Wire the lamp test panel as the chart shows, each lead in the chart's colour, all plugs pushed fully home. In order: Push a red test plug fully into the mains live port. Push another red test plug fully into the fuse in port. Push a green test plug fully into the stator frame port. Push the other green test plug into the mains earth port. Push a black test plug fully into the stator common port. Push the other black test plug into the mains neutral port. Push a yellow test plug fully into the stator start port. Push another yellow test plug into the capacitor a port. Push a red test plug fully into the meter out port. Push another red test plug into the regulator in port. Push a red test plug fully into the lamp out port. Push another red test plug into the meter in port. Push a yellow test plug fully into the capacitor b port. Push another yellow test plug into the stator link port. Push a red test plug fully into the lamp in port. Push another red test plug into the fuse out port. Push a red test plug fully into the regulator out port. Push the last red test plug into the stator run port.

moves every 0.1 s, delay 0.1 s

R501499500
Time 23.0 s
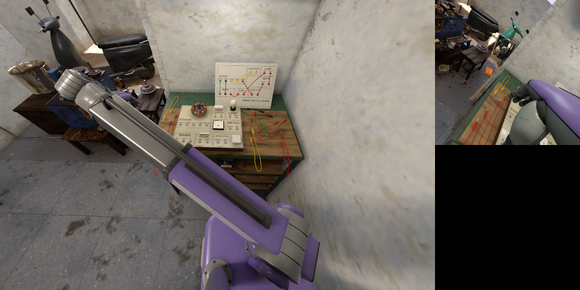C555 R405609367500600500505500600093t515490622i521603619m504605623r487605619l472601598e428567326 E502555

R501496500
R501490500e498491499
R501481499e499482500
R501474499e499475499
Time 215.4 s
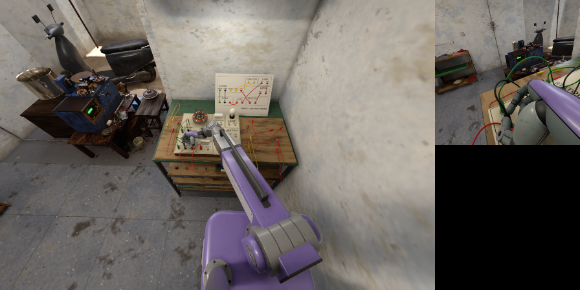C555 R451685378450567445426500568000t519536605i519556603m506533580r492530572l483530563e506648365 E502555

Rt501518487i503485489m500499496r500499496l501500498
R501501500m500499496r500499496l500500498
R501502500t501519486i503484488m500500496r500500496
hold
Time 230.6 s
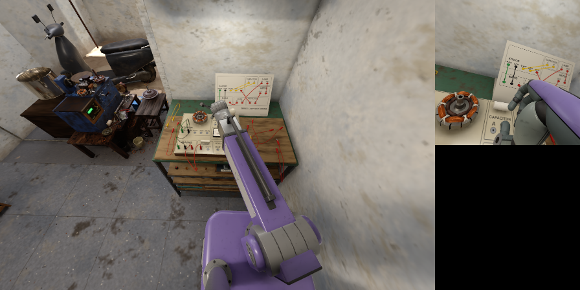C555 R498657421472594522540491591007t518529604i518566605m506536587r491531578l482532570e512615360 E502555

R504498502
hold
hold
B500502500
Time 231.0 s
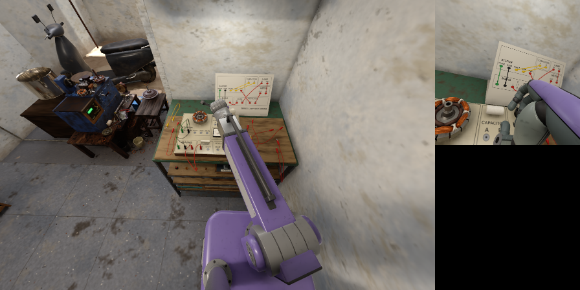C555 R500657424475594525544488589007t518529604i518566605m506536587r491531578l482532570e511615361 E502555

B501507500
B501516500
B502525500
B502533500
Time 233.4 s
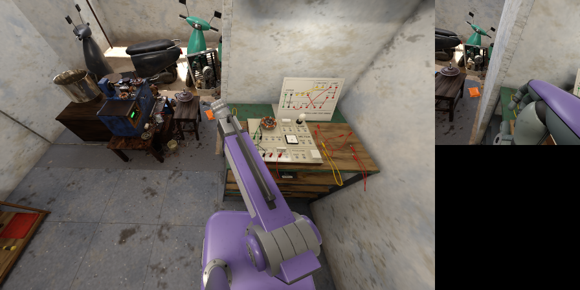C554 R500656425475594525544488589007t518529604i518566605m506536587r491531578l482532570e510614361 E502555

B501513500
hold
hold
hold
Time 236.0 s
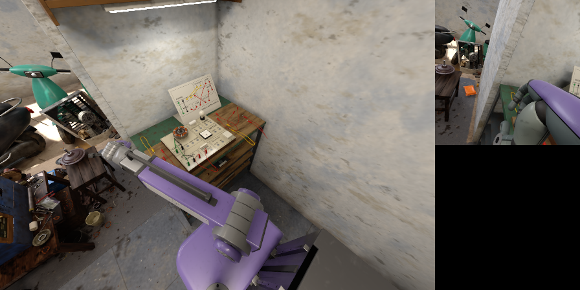C550 R367663367469595504477488597007t518529604i518566605m506536587r491531578l482532570e415620328 E458550

R520522519499528489500
R520522520498530489500
R520521519496531489500
R519521518495530490500
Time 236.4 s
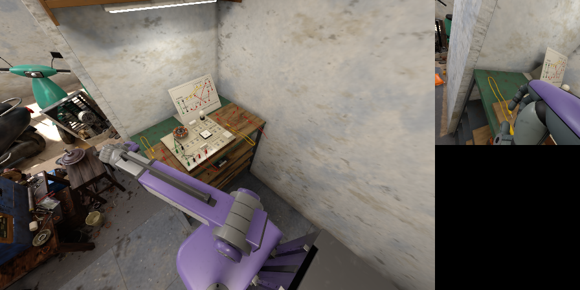C550 R375672375484598511512491599007t518529604i518566605m506536587r491531578l482532570e406625330 E458550

R519521519493530491500
R520522520492530492500
R521523521491530493500
R521525520491528494500
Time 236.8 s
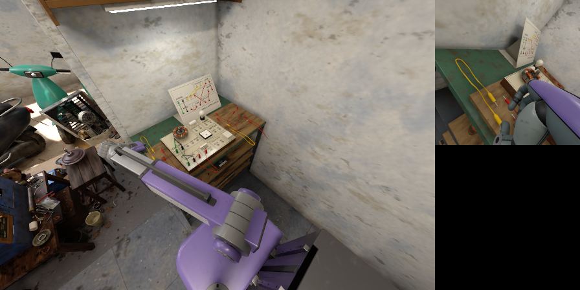C550 R383681382499600506550495586007t518529604i518566605m506536587r491531578l482532570e395631342 E458550

R519526518492524496500
R513525513494517498500
R507520506497509499500
R503511502499504500500
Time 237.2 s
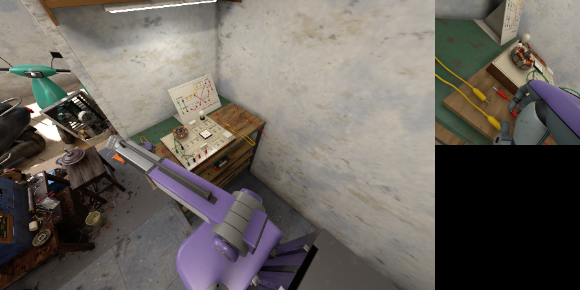C550 R390692389505600495575500566007t518529604i518566605m506536587r491531578l482532570e390639357 E458550

R502504500
hold
hold
hold
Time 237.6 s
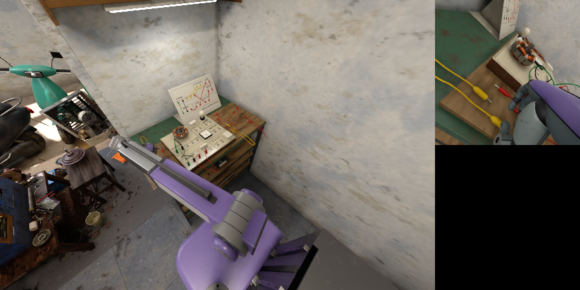C550 R391695389505600494578500563007t518529604i518566605m506536587r491531578l482532570e390641359 E458550

R502505498
R503511497
R503516497499500500500
R502516498
R502514499
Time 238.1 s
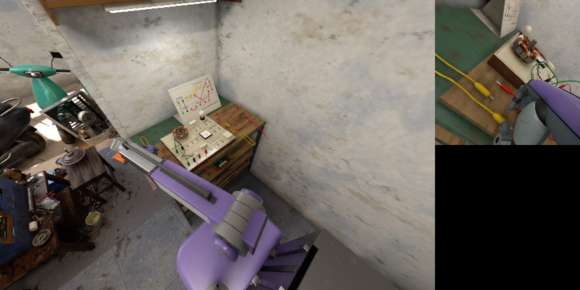C550 R391699388505600493578500563007t518529604i518566605m506536587r491531578l482532570e390645358 E458550

R501510500
R501506501
R501504501
R501502500
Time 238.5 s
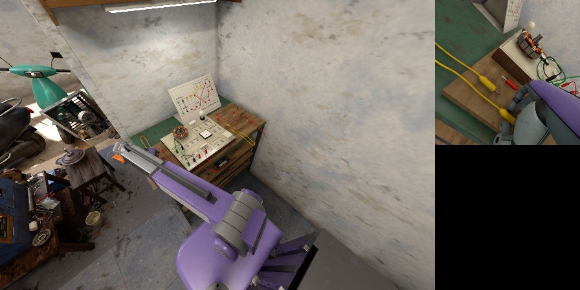C550 R391704388505600493578500563007t518529604i518566605m506536587r491531578l482532570e390649358 E458550

hold
Rt500504500i500497500
Rt500505500i500496500
hold
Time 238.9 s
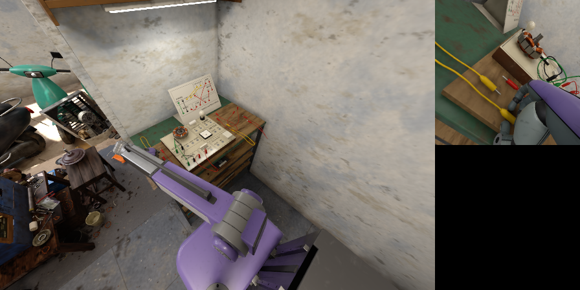C550 R391705388505600493578500563006t518530604i518566604m506536587r491531578l482532570e390649358 E458550

Rt500503500i501496500
Ri501496500
Rt500502500i501496500
Rt500502500i500496500
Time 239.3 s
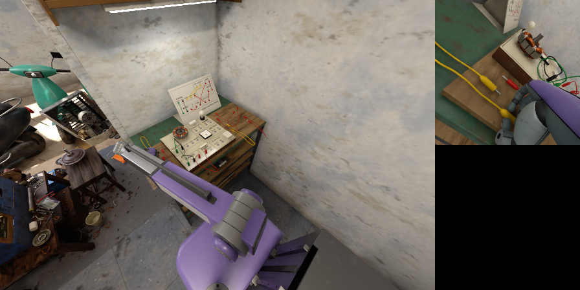C550 R391705388505600493578500563000t518535604i519561604m506536587r491531578l482532570e390649358 E458550

Rt500503500i500498500
Rt500501498i500497499m500500499
Rt501507495i502492495m500499496r500499496l501500498
Rt502513491i503487491m500498496l501499496
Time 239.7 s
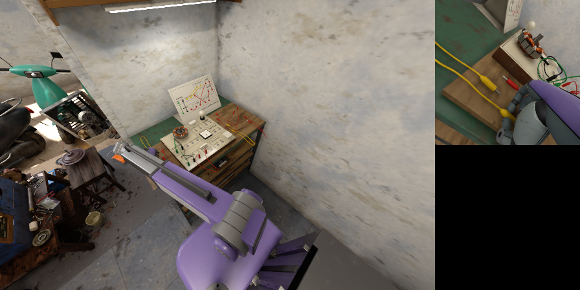C550 R391705388505600493578500563000t517536605i519559604m506536587r491531578l482532570e390649358 E458550

Rt502514491i503487491m500498496r500499496l502499496
Rt502515492i503486492m500498496r500499496l502499496
Rm500498496r500499496l501500496
Rm500499496r500499496l501499496
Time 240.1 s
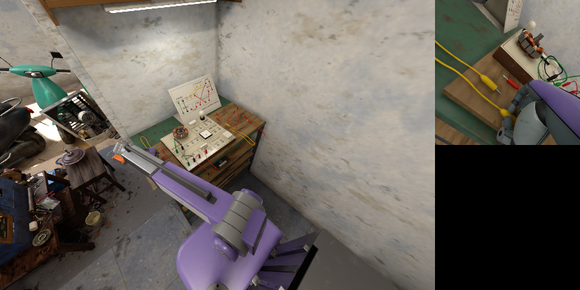C550 R391705388505600493578500563000t518537603i519557602m506534582r491530574l483531565e390650358 E458550

Ri503487491m500499496r500499496l501499496
Rt502515490m500499496r500499496l501500496
R501499500t502514491m500499496r500499496
R502495500i503488492m500499496r500499496
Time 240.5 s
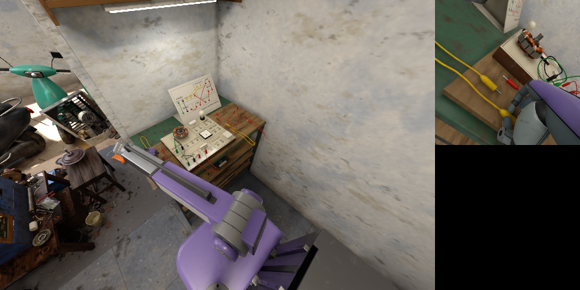C550 R391705388505600493578500563000t518537604i519557603m506533577r492529570l484530560e390649358 E458550

R502491500500499500500t502513492m500499496r500500496l500500498
R502489500500493500500m500500497r500500496
R501491501500487500500i503489493m500500497
R502494503500480500500m500501498r500500497
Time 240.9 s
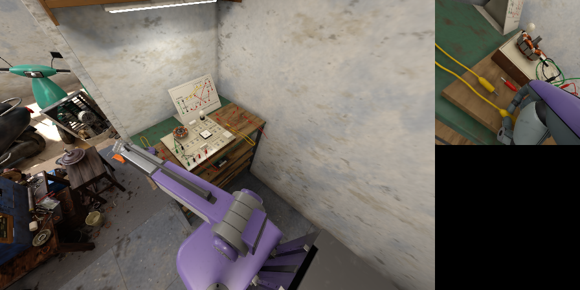C550 R391702388506600493576500566000t518537604i519557603m507532572r492528566l484531557e391647357 E458550

R502497505501475500500
R503498506501472500500
R503499505500471500500
R504499505500470501500
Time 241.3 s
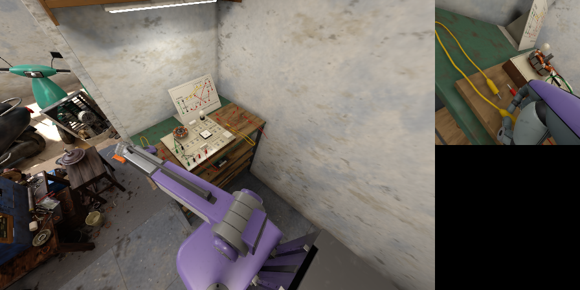C550 R392701390508600495551500586000t518537604i519557603m507533570r492528565l483531556e398646353 E458550

R505500504500470501500
R506501503500470501500
R506502503500471501500
R507502503500471501500
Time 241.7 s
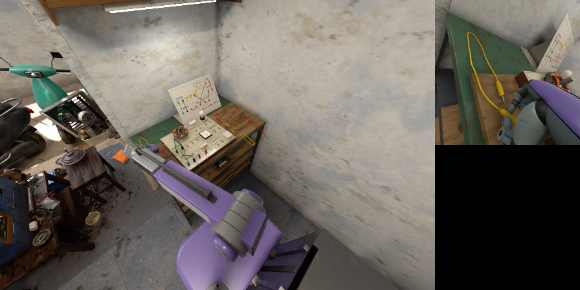C550 R393701392509600498517500599000t518537604i519557603m507533570r492528565l483531556e409646351 E458550

R507501503500471501500
R507501503501473501500
R507501503501478501500
R508502503500486501500
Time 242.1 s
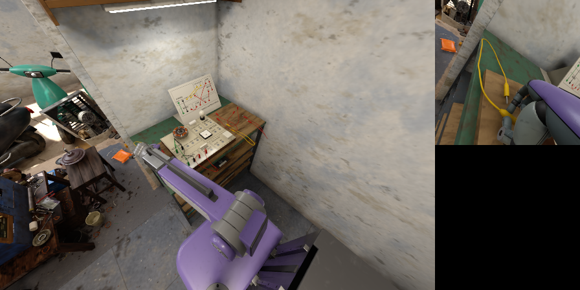C550 R395702393509600502473500596000t518537604i519557603m507533570r492528565l483531556e421646351 E458550

R509503504500492501500
R507504503
R504503501
hold
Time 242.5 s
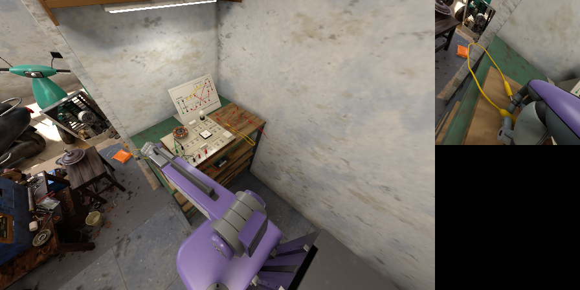C550 R397704395508600504459500591000t518537604i519557603m507533570r492528565l483531556e427648353 E458550

R501500500
hold
hold
hold
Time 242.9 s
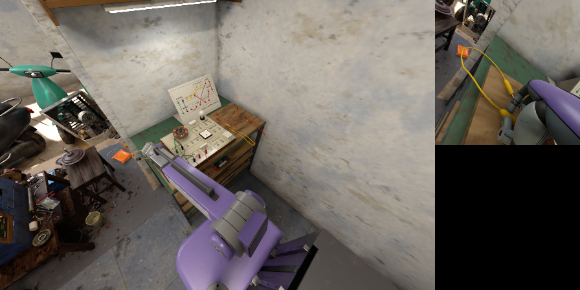C550 R398704395508600504459500591000t518537604i519557603m507533570r492528565l483531556e427648353 E458550

Rt501509494i502492495
Rt500503498i500497498r500500499
Rt500499500i500501500r500500501
Rr499500500
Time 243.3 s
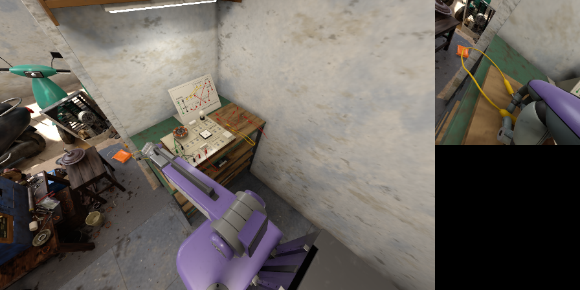C550 R397704395508600504459500591000t518537604i520557603m507533570r492528565l483531556e427648353 E458550

Rt500499500r500500499
Rt500499500i499500500r500500499
Rt500497500i499502500
Rt500493500i499507501m500500504r500500503l500500502
